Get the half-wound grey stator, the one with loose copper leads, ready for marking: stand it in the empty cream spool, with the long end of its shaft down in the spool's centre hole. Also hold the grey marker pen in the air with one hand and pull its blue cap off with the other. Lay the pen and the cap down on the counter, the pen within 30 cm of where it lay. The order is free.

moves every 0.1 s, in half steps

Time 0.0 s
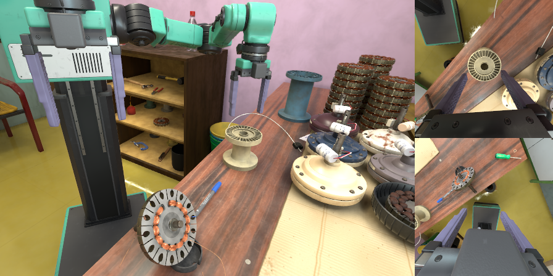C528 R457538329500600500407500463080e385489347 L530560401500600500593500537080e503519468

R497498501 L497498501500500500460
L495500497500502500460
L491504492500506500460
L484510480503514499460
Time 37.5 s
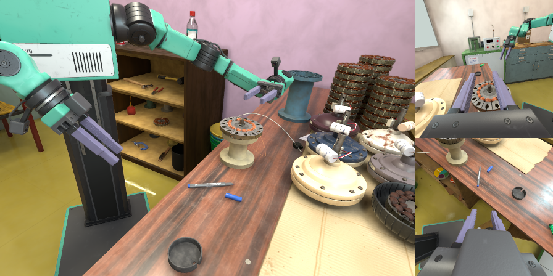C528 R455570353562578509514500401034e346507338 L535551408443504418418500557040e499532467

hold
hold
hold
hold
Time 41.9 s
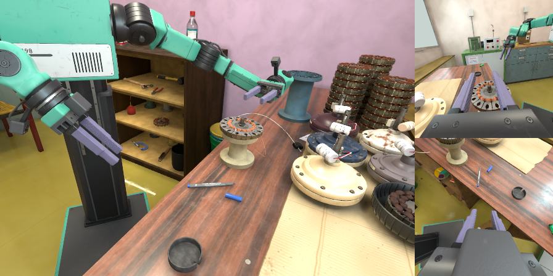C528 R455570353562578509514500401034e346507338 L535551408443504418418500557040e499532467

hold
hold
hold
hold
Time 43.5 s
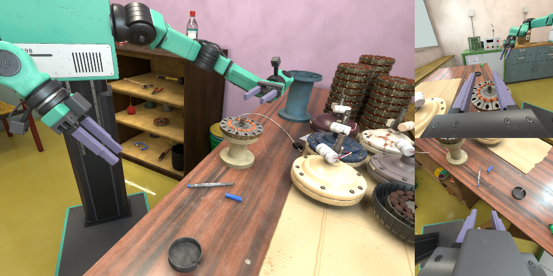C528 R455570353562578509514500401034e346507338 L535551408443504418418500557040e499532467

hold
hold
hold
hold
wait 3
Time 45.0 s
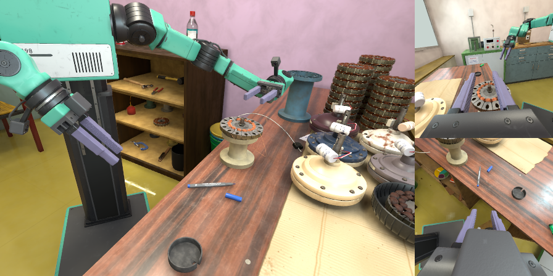C528 R455570353562578509514500401034e346507338 L535551408443504418418500557040e499532467

hold
hold
hold
hold
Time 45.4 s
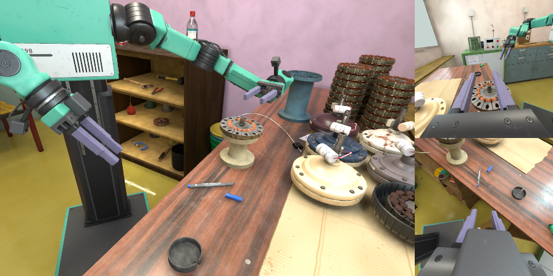C528 R455570353562578509514500401034e346507338 L535551408443504418418500557040e499532467

hold
hold
hold
hold
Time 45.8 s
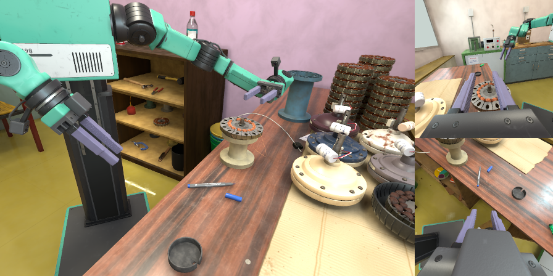C528 R455570353562578509514500401034e346507338 L535551408443504418418500557040e499532467

hold
hold
hold
hold
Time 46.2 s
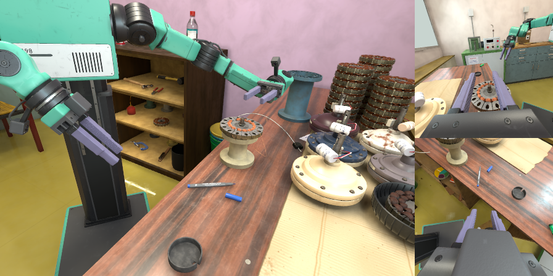C528 R455570353562578509514500401034e346507338 L535551408443504418418500557040e499532467

hold
hold
hold
hold
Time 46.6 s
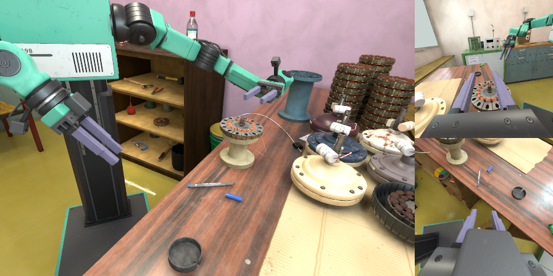C528 R455570353562578509514500401034e346507338 L535551408443504418418500557040e499532467

hold
hold
hold
hold
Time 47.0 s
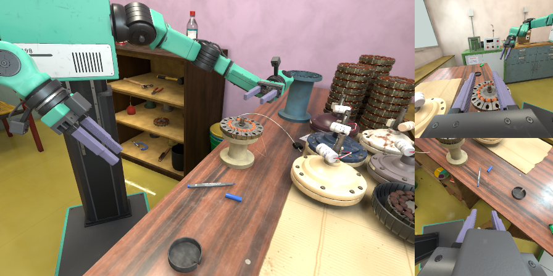C528 R455570353562578509514500401034e346507338 L535551408443504418418500557040e499532467

hold
hold
hold
hold
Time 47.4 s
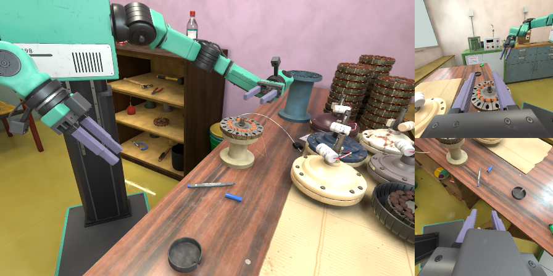C528 R455570353562578509514500401034e346507338 L535551408443504418418500557040e499532467

hold
hold
hold
hold
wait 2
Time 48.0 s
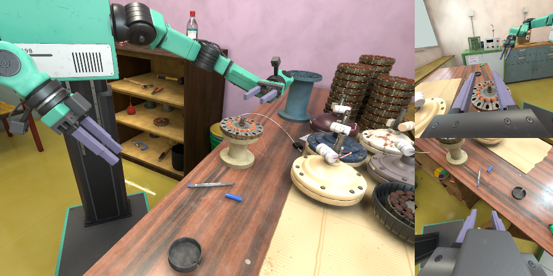C528 R455570353562578509514500401034e346507338 L535551408443504418418500557040e499532467

hold
hold
hold
hold
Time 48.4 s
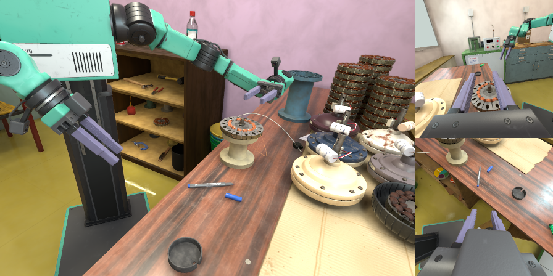C528 R455570353562578509514500401034e346507338 L535551408443504418418500557040e499532467

hold
hold
hold
hold
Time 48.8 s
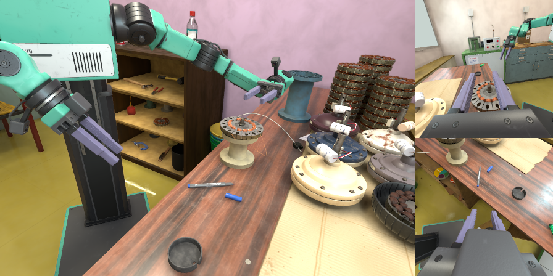C528 R455570353562578509514500401034e346507338 L535551408443504418418500557040e499532467

hold
hold
hold
hold
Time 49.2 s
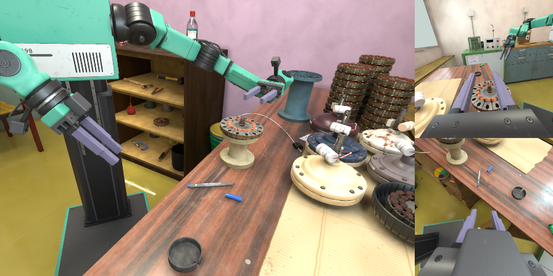C528 R455570353562578509514500401034e346507338 L535551408443504418418500557040e499532467

hold
hold
hold
hold
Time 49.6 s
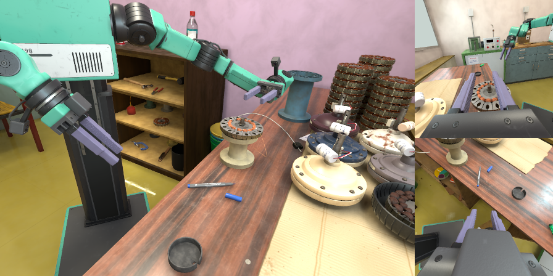C528 R455570353562578509514500401034e346507338 L535551408443504418418500557040e499532467

hold
hold
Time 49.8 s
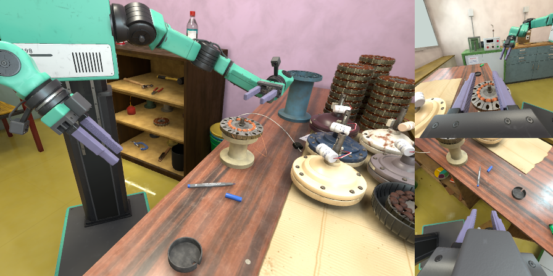C528 R455570353562578509514500401034e346507338 L535551408443504418418500557040e499532467

hold
hold
hold
hold
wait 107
done
